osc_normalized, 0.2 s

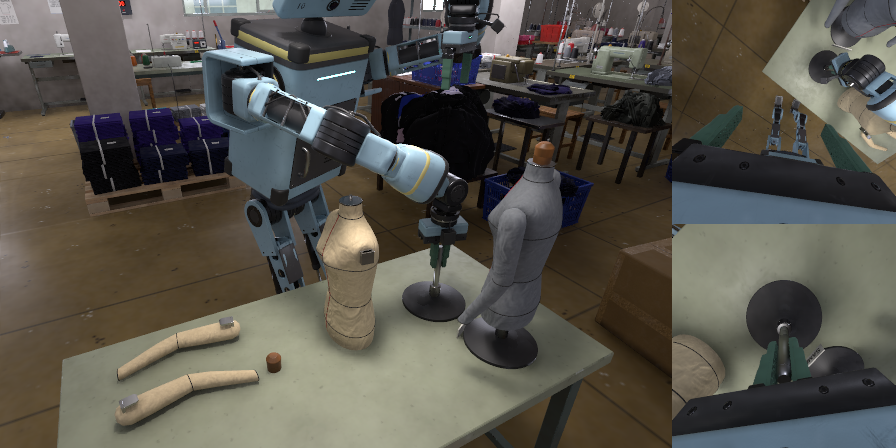R 506 -70 128, 0 0 -100, 68 73 0, 15. L 410 135 544, 1 0 -100, 0 -100 0, 110. Base. Camera 851 -973 733, -53 71 -47, 80 60 0

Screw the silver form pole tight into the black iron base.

[0.001, -0.003, 0.000, 0.000, 0.000, -0.505, 0.46, 0.000, 0.000, 0.000, 0.000, 0.000, 0.000, -1.00, 0.000, 0.000, 0.000]
